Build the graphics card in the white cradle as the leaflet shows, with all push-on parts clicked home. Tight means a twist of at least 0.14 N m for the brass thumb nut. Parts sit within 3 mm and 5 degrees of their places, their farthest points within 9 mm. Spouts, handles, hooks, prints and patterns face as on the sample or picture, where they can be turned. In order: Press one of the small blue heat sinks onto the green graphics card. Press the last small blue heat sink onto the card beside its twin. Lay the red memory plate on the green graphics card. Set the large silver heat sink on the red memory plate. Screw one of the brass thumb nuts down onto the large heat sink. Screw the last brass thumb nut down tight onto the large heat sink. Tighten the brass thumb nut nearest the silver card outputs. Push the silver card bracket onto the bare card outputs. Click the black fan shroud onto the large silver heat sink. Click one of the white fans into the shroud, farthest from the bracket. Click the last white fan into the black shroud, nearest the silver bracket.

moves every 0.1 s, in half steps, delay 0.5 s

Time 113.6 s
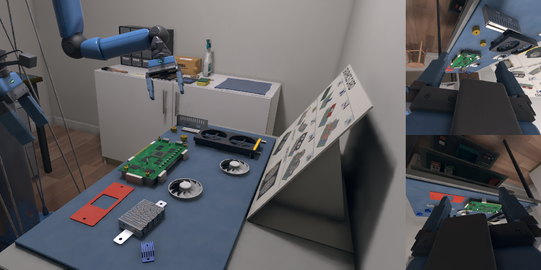C524 R409570397543590508480501598094e321534440 L474569483521577439597474500094e383537526

hold
B502500500
B506498499
B513496498
B519495497
B525494496
B530492495
B534491495
B536491495
B537491494
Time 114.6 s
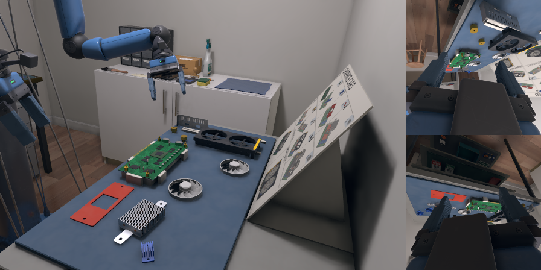C524 R411569395543590507480502598094e323534439 L476568481521576439596474500094e385537524

B537490494
B537490494
B536490494
B534491494
B530492495
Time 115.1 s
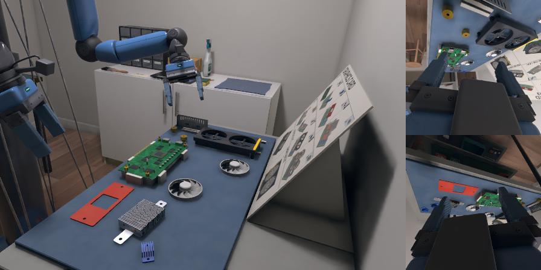C524 R426570383543590507482501598094e337534429 L492569468520577439597474498094e400537514

B526494496
B520495497
B515496498
B509498499
hold
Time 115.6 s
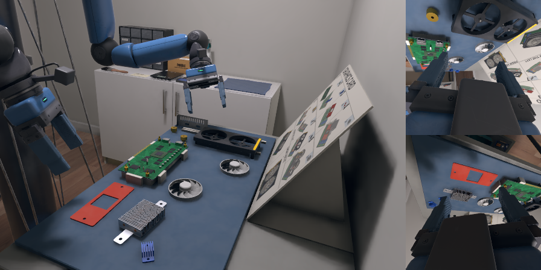C524 R440570369543590506484501599094e353534417 L509569452518577438596474496094e418537500

hold
R503500497493494501460
R511504494488486502460
R517508489484482503460
R521512485481478505500
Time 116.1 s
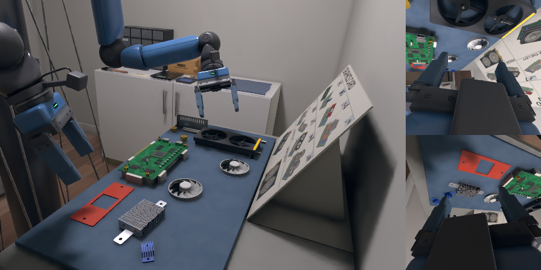C524 R447570364543590505485501599094e362534411 L516569446517577438596474495094e428537494

R524512482480474507460
R523510484477474506468
R521508485477474506500
R520510486478472508500 L498498501
R523510484478472508500
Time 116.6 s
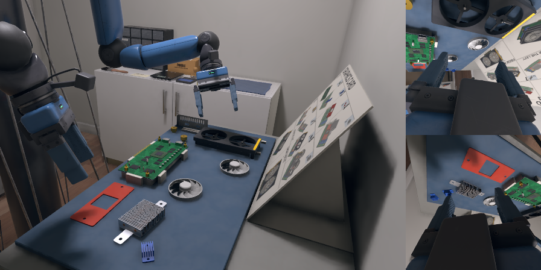C524 R450572362541591500472512595065e363535408 L516569447518577438596474495094e428537494

R523512484479474509500
R523510484479474509500
R523510484479472509500
R523510484481472511500
R523510484481472511500
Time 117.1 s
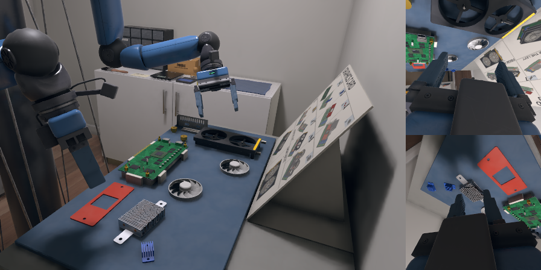C524 R456574358536593491449527582033e367536403 L516569447518577438596474495094e428537494

R523510484479472512500
R521510485480474514500
R523510484482474513500
R523510484482472513500
R523510484482472515500
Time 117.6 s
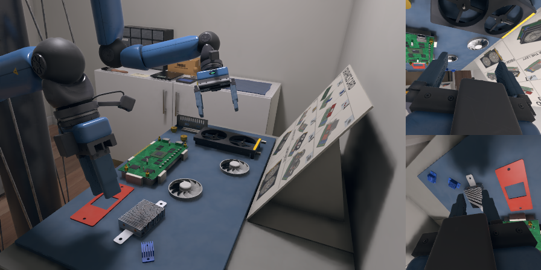C524 R462577353530594482427535559033e373537399 L516569446518577438596474495094e428537494

R523510484482474515500
R521510485483474514500
R521508485484474516500
R523508484483474517500
R523510484483474517500
